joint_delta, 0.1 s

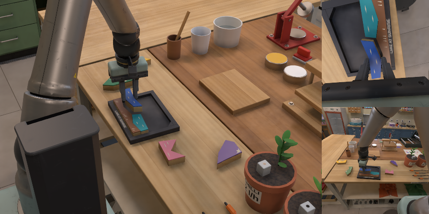R joints 48 30 1 114 -1 36 -35, 359 -339 66, 0 0 -100, 18 98 0, 27. Torso joints 541. Base. Camera -683 117 889, 70 -38 -61, -48 -88 0

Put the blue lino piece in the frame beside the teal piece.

R501503500501500496499475 B500500500
